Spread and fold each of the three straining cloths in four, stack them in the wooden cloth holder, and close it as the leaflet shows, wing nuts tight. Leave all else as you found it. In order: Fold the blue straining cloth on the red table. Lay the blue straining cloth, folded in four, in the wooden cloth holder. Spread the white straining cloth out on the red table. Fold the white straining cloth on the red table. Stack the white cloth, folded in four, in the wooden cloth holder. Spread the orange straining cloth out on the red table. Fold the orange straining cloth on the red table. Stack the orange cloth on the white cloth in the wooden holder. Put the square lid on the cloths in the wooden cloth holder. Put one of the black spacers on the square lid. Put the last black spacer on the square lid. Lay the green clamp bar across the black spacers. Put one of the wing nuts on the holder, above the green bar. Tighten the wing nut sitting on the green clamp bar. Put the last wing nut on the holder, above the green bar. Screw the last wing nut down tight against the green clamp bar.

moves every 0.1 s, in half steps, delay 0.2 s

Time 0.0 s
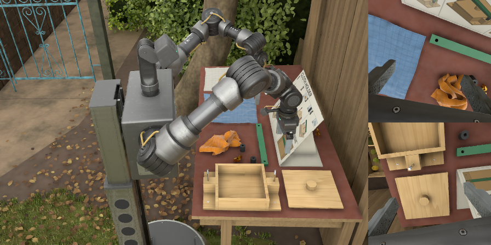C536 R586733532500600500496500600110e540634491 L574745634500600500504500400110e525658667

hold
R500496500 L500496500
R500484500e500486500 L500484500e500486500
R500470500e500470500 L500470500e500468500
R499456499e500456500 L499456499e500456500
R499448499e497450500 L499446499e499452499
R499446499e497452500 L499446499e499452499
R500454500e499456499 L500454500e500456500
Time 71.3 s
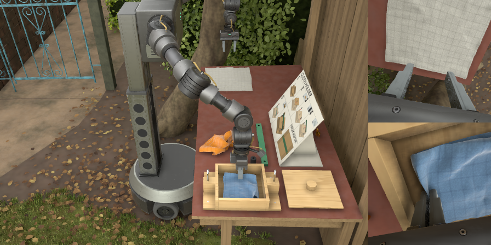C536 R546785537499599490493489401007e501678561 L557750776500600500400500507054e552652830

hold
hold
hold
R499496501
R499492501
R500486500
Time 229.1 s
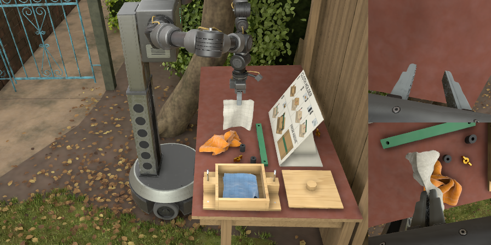C536 R551736605499600492493492401003e517642571 L570750748499600500400499507045e565652801

R491498405492500500500
R493500405492500500500
R495500404492500500500
R493500403492500500500
R492500401493500499500e461506483
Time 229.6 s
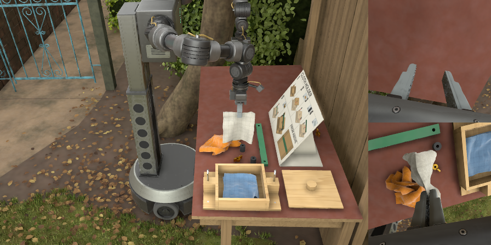C536 R549736580499599485493485401003e503645563 L570750748499600500400499507045e565652801

R493500400493500499500e467508485
R493500403492500500500e471514487
R492500404493500502500
R495502404493500502500
R496502405493500499500
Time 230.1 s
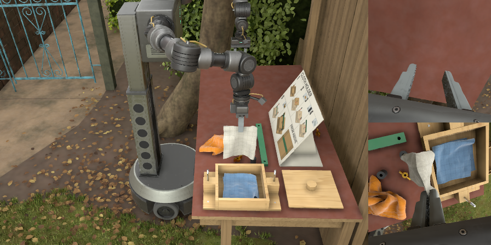C536 R547736555498598479494479402002e494648558 L570750748499600500400499507045e565652801

R495502407493500499500
R492500410493500499500
R495500415492500500500
R496500417
R496500417494500500500e511512503
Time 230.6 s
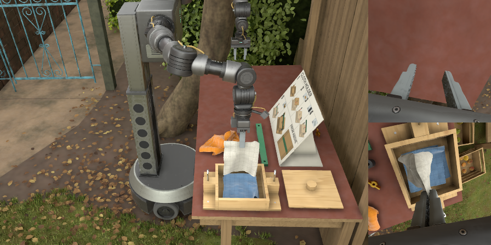C536 R545737530498597475493475403002e490651556 L570750748499600500400499507045e565652801

R495502415493500499500e514514502
R495504415493500499500e523518505
R497502419494500500500e530520509
R497504422494500500500 L500500500
R498506432494500500500
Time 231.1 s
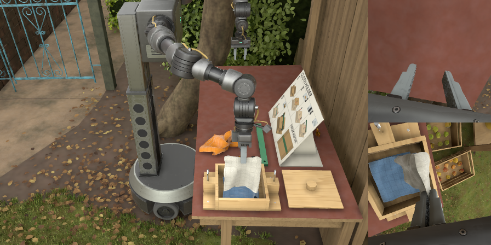C536 R544737508498595470493470405002e494654557 L570750748500600500400500507045e565652801

R500506442494500500500
R499508458494500500500
R499514469494500500500
R498524476494500500500
R499530480494500500500
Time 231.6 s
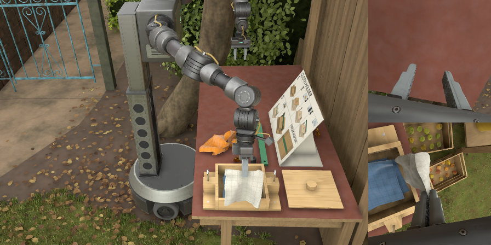C536 R543739493497594467493466406002e505660562 L570750748499600500400499507045e565652801

R500530489494500500500
R501522496
R500512500
hold
hold
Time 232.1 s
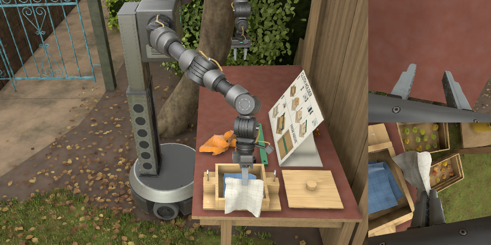C536 R543746490497593463494463407002e509666564 L570750748499600500400499507045e565652801

R500498500
hold
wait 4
R502506504
R502514510
R500524514
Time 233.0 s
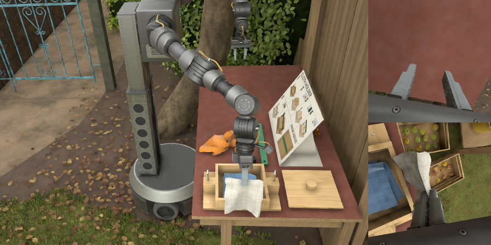C536 R543746490497593463493463407002e509666564 L570750748499600500400499507045e565652801

R499528518
R501528523
R501528525
R501526525
R501524528
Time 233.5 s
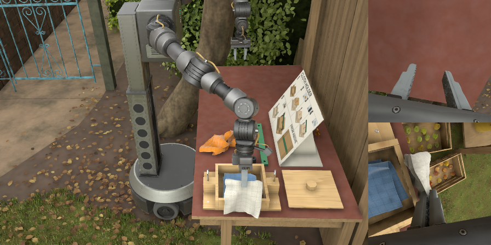C536 R543752494497593463493463407002e505667562 L570750748499600500400499507045e565652801

R504522531501500499500
R501522531503500500500
R501522531503500500500
R502522532504500498500
R502524530504500498500
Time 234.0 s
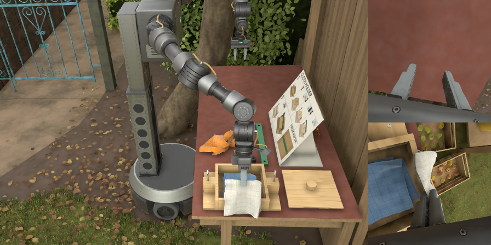C536 R543759501497593464493463407002e501668560 L570750748499600500400499507045e565652801

R501524528506500500500
R502526530
R502528530506500500500
R501528528
R501526528506500500500
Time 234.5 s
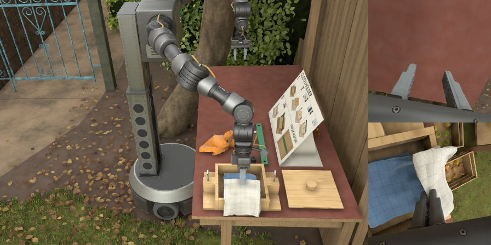C536 R544765509498594467493467406002e500669559 L570750748499600500400499507045e565652801

R501526528506498500500
R502524527506500500500
R502522527504500498500
R502522527504500498500
R501522528506500500500
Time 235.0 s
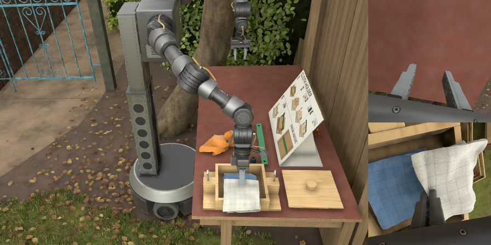C536 R544772516498596471493471404002e500672560 L570750748499600500400499507045e565652801

R502520530
R502516527506500500500
R504514528
R502512527506500500500
R501510528
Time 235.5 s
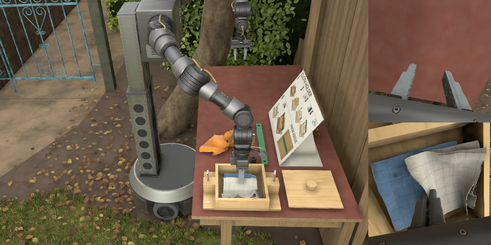C536 R545777523498597475493475403002e501674560 L570750748499600500400499507045e565652801

R501508528506500500500
R502508530506500500500
R502506530506500500500
R502506530504500498500
R501502523504500498500
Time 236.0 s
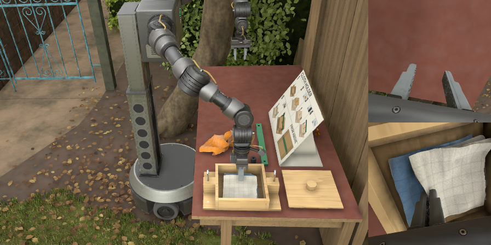C536 R546780530498598480493480402002e500675560 L570750748499600500400499507045e565652801

R499500516
R500500508503500500500
hold
hold
hold
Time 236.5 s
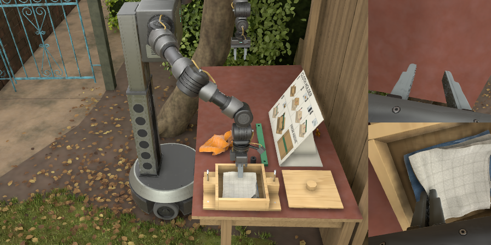C536 R546781535499598483493483402002e500675560 L570750748499600500400499507045e565652801

hold
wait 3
R501500501500500500508
R500500503500500500514
R499500504503500500500
R499500504
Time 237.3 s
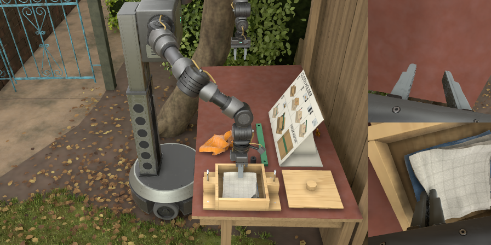C536 R546781536499599483493483402009e500675560 L570750748499600500400499507045e565652801

R500500503503500500500
R502500504
R500498503503500500500
R500494506503500500503
R499488504504500498500
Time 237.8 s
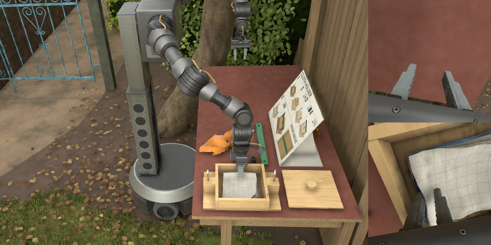C536 R546781537499599485493485401016e500675560 L570750748499600500400499507045e565652801

R500482506506500500500
R499472507506500500500
R500466508508500500504
R500460508510500498500
R500458508511500500507
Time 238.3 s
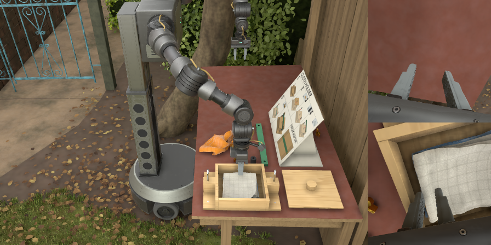C536 R546777538499599489493489401024e498673559 L570750748499600500400499507045e565652801

R500452508511500500500
R500454508511500500500
R500468508508500500500
hold
hold
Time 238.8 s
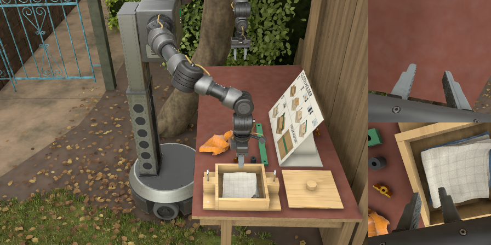C536 R546765540500600499493499400030e495668557 L570750748499600500400499507045e565652801

hold
hold
R498490517500500500503
R495480537500500500506
R493470560
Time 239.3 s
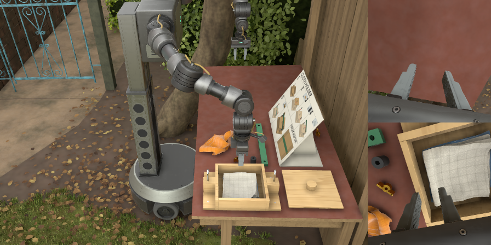C536 R546765541500600500493500400030e494667557 L570750748499600500400499507045e565652801

R492464575500500500503
R491466582
R491472582
R491480585
R491488585
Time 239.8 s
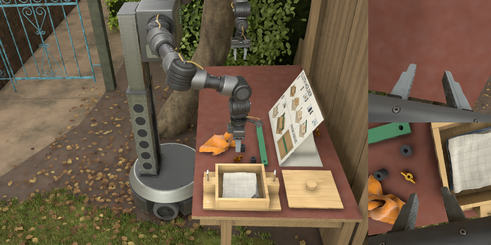C536 R544757558500600500493500400039e489665555 L570750748499600500400499507045e565652801

R489496584
R489500587
R488500588
R487502587e534498510
R487504587
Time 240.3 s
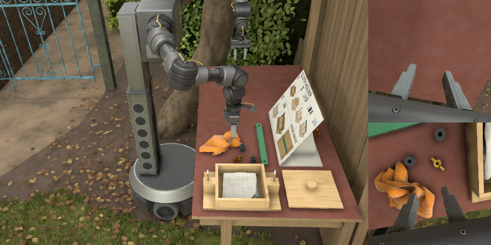C536 R542755580500600500493500400039e490665556 L570750748499600500400499507045e565652801

R488504585
R488506588
R488508585e560494527
R489508570e553492526
R491506550e539496520
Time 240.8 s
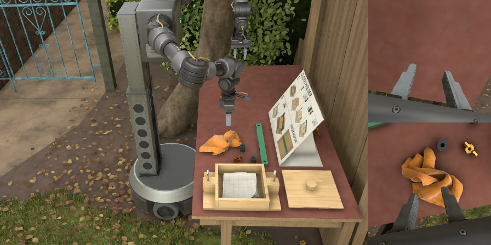C536 R539756603500600500493500400039e500665559 L570750748499600500400499507045e565652801

R495504526
hold
hold
hold
hold
